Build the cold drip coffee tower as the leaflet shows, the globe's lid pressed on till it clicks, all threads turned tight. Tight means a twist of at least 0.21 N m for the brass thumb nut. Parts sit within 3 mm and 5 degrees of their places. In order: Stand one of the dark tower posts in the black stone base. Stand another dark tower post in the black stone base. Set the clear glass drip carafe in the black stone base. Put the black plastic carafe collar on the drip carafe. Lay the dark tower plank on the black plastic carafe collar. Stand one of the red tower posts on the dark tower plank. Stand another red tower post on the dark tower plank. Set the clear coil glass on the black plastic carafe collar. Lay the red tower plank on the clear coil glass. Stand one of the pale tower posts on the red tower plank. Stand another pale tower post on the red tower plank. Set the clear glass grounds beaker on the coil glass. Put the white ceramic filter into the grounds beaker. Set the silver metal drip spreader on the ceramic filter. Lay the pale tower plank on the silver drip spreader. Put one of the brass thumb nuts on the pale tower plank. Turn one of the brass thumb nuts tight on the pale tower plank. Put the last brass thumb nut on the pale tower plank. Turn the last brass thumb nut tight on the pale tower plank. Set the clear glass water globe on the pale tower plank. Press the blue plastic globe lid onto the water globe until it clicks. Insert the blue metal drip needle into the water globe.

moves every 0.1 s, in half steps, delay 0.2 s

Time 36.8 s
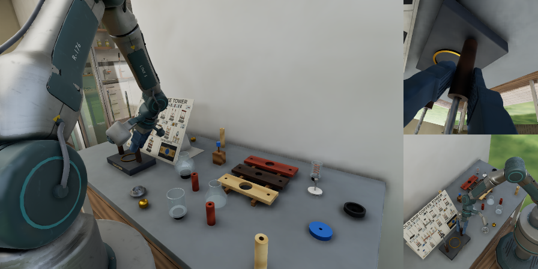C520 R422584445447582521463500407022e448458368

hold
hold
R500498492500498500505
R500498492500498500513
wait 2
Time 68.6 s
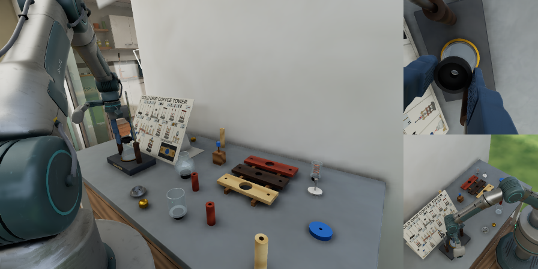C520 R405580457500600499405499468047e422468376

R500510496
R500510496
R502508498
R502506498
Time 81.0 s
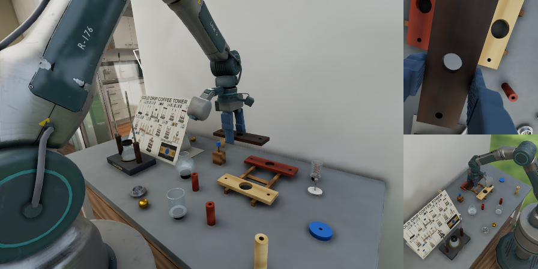C520 R518568417503600498432500427057e473452351

R409454555
R409452555
R409452555
R409452555
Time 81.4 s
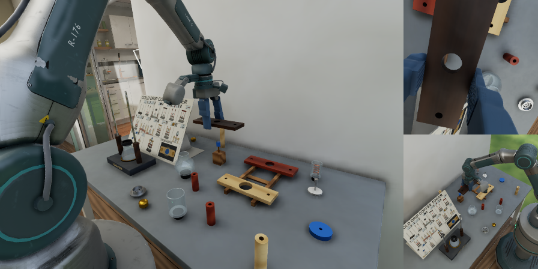C520 R499558428503600498432500427057e463450352

R411454553
R411454553
R411454555
R409452555
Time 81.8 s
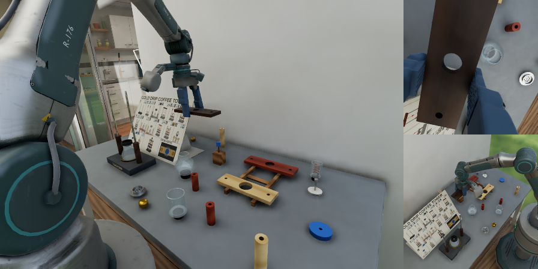C520 R480549440502600498432500427057e455450355

R409452553
R406452549
R406452543
R404452537
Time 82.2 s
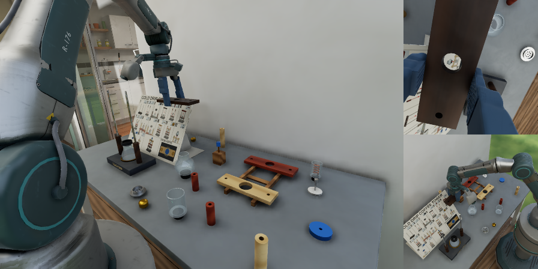C520 R461540451502600497432500427057e448452360

R401452531
R397452523
R396454511
R394454502
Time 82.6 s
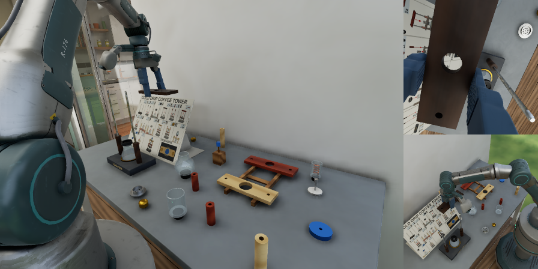C520 R441530459502600498432500426057e440455365

R396456493
R395462487
R401474483
R411488483
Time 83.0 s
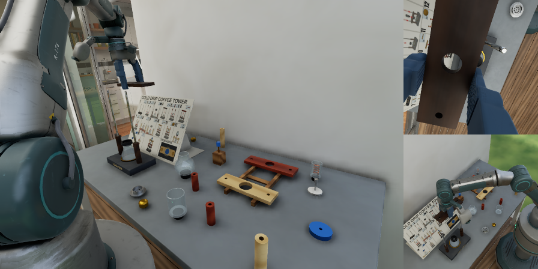C520 R419522459502600498432500426057e431457366

R439506487
R468520492
R490516497
hold
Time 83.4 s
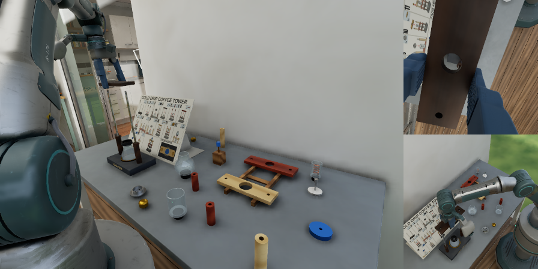C520 R403521457502600498432500426057e423457366

hold
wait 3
R504496494
hold
hold
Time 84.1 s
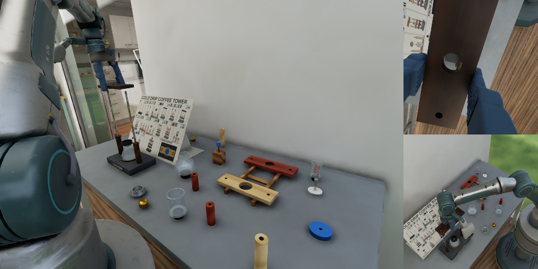C520 R402523457502600497432499426057e423457366

hold
hold
R502502496
R502506494
R500508494
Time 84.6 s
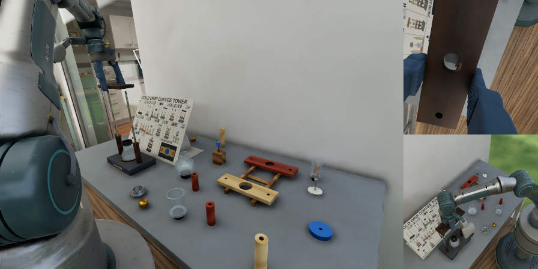C520 R402523457502600497432499426057e423457365

R500508496
R500508498
R502508498
R502508496
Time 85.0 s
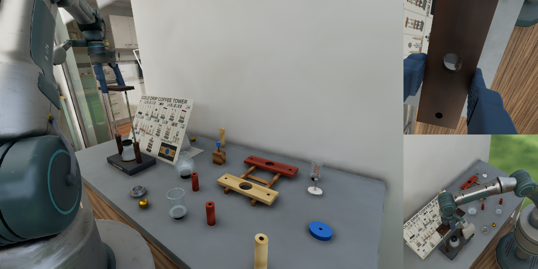C520 R402525456502600497432499426057e423457365

R502508496
R500508496
R500508498
R500508498
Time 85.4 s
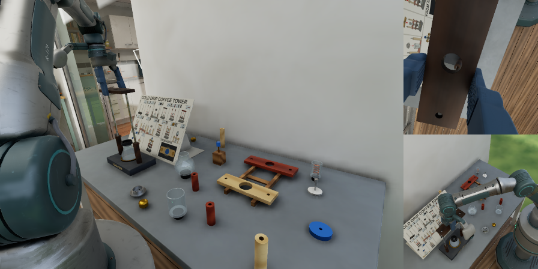C520 R402527456502600497432499426057e423457365

R502508496
R502504496
hold
hold
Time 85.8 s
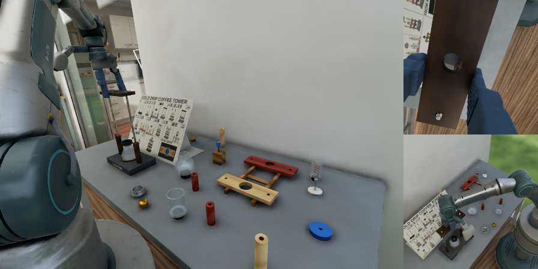C520 R402530456502600497432499426057e423457365

R500514496
R500534496
R500554498
R502564498
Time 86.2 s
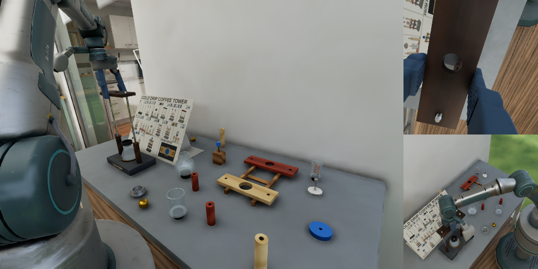C520 R402531456502600497432499426057e423457365

R502570496
R502570496
R500572496
R500572496
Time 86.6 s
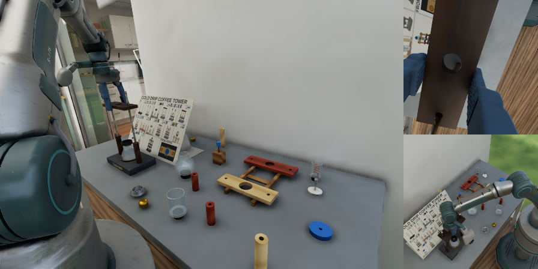C520 R402544456502600497432499426057e422459367

R500572496
R502570498
R502570498
R502566498
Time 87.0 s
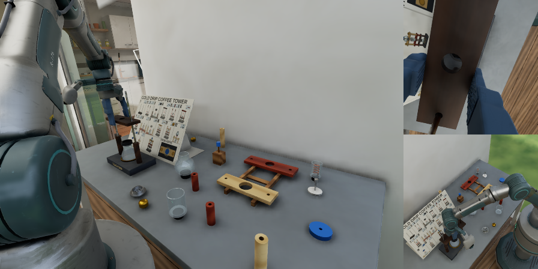C520 R402560456502600497432499427057e422462371

R500554496
R500538496
R500522496
R502512498
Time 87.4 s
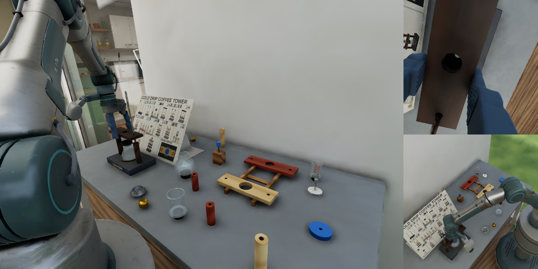C520 R402574457502600497432499427057e421466375

hold
hold
hold
R500496496
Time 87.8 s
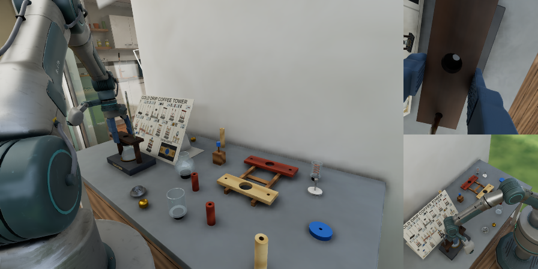C520 R402578457502600497432499427057e420468376

R500496494500498500512
hold
R500496496
hold
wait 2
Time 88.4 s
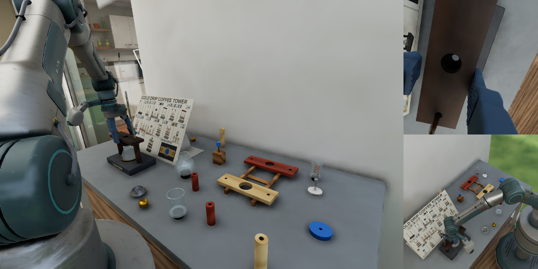C520 R402578456502600497433499426070e420468376

R500478496
R498454496
R498424496
R500408496
R500396496
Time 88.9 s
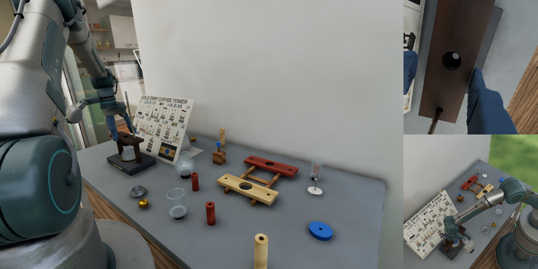C520 R402574456502600497433499426069e420466374

R500394496500502500500
R500392498
R502394498
R508408500500498500500
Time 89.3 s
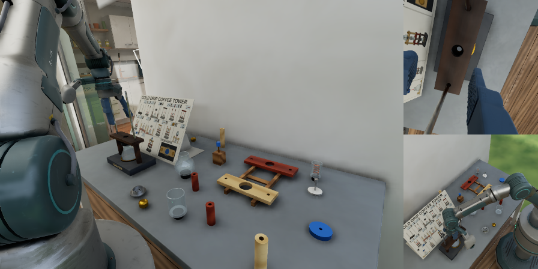C520 R401554456502600498433499426069e422460369

R518426505500496500500
R545454514498492504500
R573476524496488508497
R596496531497484510500
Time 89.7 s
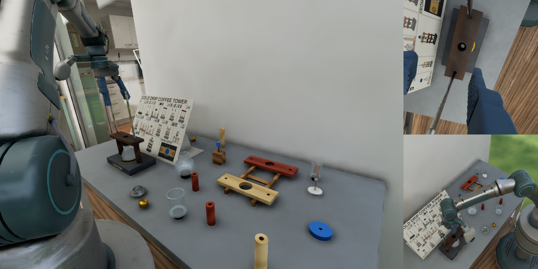C520 R403535456501600498433499425069e423457365

R604508535497482512496
R606518531499480512500
R608524526499478512500
R605528511499476514500
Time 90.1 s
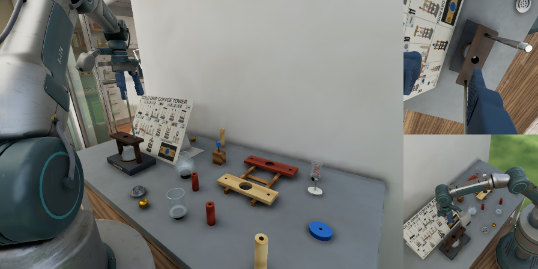C520 R420533462495600495442493419065e432460371

R604532495499474514494
R601534469501472516500
R591536449501472518497
R578534428501472520500
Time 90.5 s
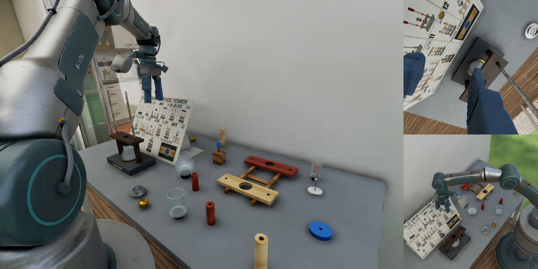C520 R442540466485599493458487410059e444466376

R566534414501472520497
R557534403503472518500
R551532399503474518497
R547532397503474518500
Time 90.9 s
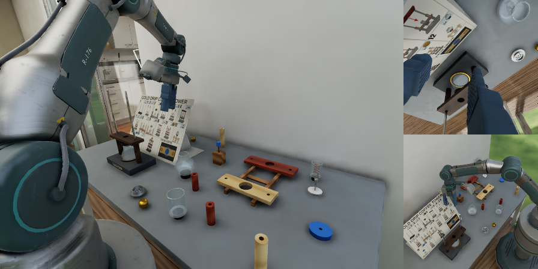C520 R459548453473596490480484403053e455461370

R547532397503474518497
R545532398505474518500
R545532398505474520497
R545536400505476520500
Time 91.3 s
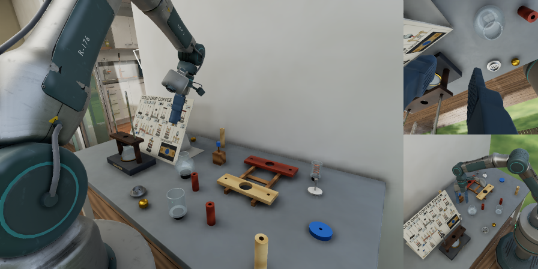C520 R469555433463592487500486401047e462455361

R545540402505476518497
R541550408507478516500
R538562414507480516500
R530574430505484514500
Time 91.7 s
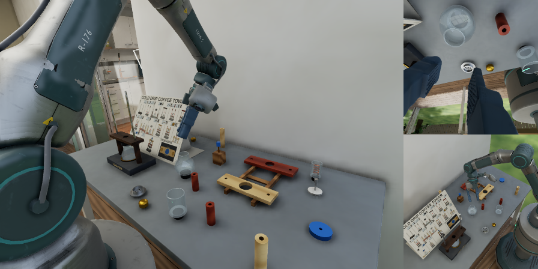C520 R479563412453587484519493402041e470453354

R523580449505486510500
R513570471
R503550486500496500500
R500524496
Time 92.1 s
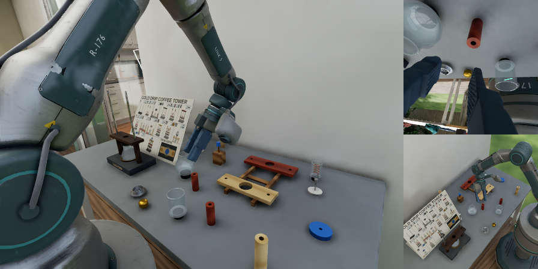C520 R486578398446582482531500405041e479458355

R498506498
hold
hold
hold
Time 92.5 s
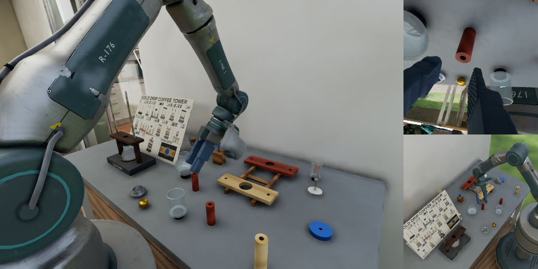C520 R487585396446582481533500405041e482462357

hold
R498498500
hold
R498500500
hold
R498498500
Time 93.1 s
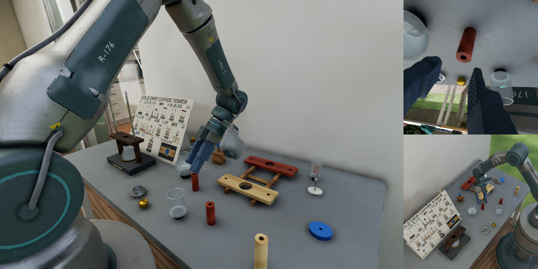C520 R486585397446582481533500405041e482462357

hold
R498504500
R498518502
R498532502
R498540502
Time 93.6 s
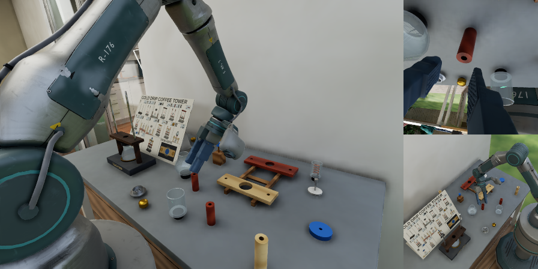C520 R486586397446582481533500405041e482462358

R498540500
R498536500
R498530500
R498522502
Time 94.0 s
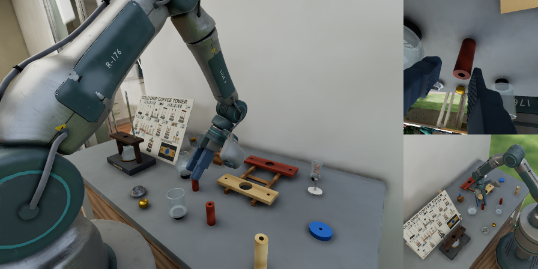C520 R486594397446582481533500405041e485467361

R498514500
R498504500
hold
R500496500500500500474
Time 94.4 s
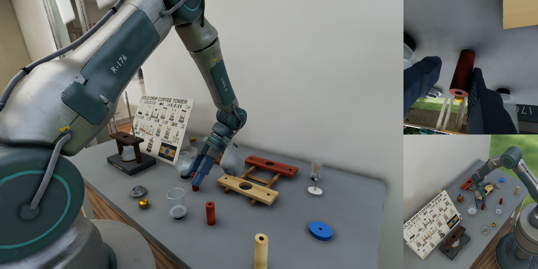C520 R486599398446582481532500405041e486470364

hold
R498498498
R498498498
hold
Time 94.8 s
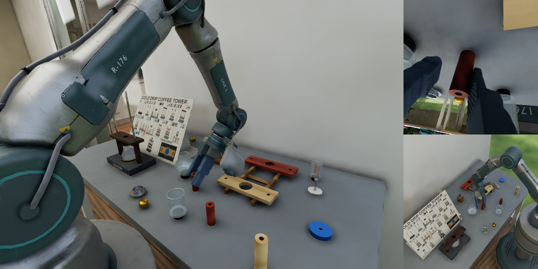C520 R486599398446582481532500405037e486470364

hold
R498498498500500500493
hold
R500496498
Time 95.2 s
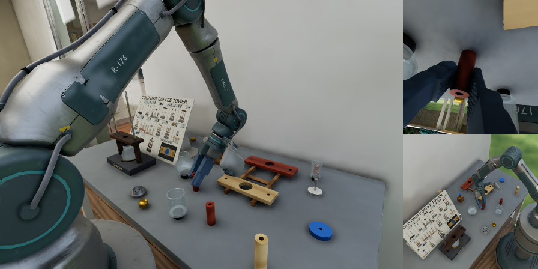C520 R486599398446582481532500405021e486470364

R500486498
R500474500
R498458500
R498452498
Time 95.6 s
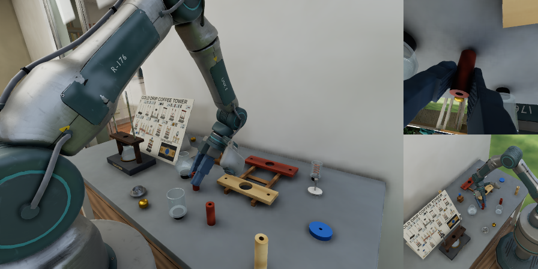C520 R486598398446582481532500405021e486469364

R498456498
R498468498
R500482500
hold
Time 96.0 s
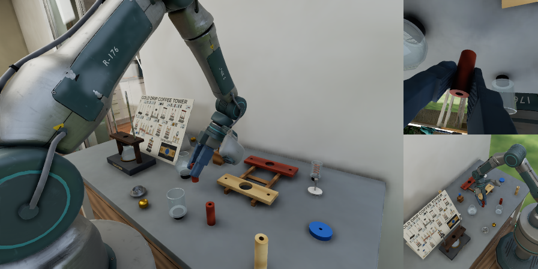C520 R486589398446582481532500405021e483464360

hold
R498498498
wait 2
R498480500
R496458504500504498500
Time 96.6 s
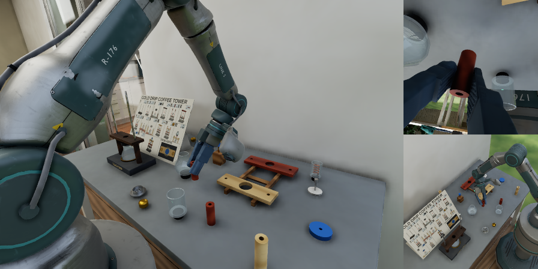C520 R486588398446582481533500405021e483463359

R487430515500510494500
R475412525498516492500
R464408542495524488500
R457416554495532484500
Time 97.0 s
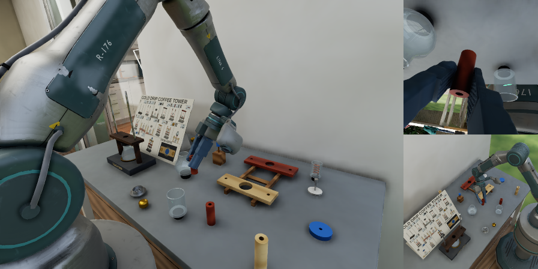C520 R485580399447583483529499404021e479459356

R447426565495538482500
R442434571497542482500
R438440577499546482500
R438444579501548484500
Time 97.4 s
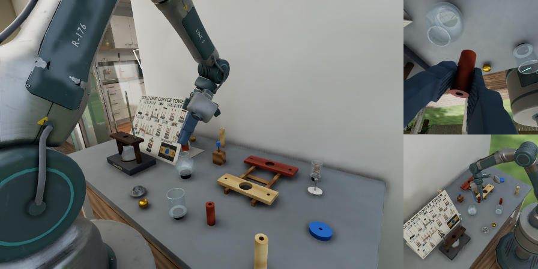C520 R476563410453588490508493401021e467450350

R438444579501548486500
R438444579501550488500
R438444579503550488500
R438444577505550490500
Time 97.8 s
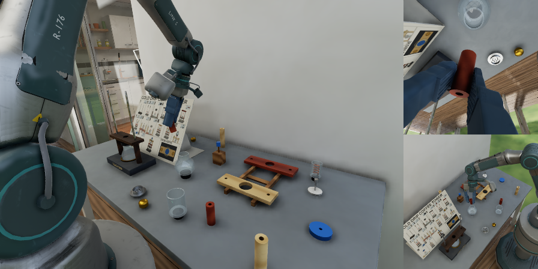C520 R464551426463593503474493404021e456445347

R438442577508550492500
R438442579510550493500
R438442579510550495500
R438442577512550497500
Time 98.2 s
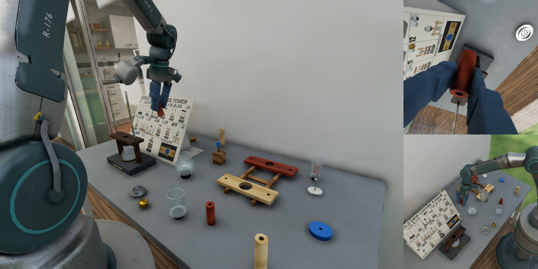C520 R450540443475595516441498419021e448443345

R436442571512552497500
R429440568514552499500
R423440560516550501500
R419440552518548503500
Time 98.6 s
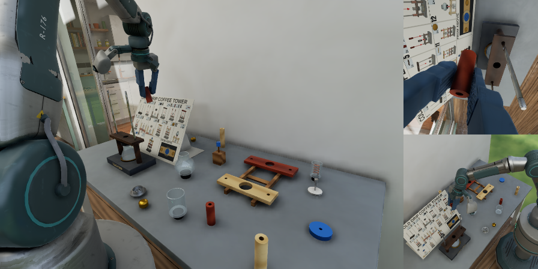C520 R437529459486595529416504446021e441444348

R414440541520548505500
R407442529520546507500
R403446517520542507500
R402452511520540509500
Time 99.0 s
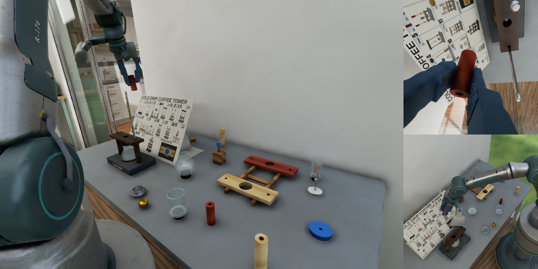C520 R420517470498591542403508479021e433445349

R410466507518536509500
R424482504517530509500
R448504503512520505500
R472516499506510504500
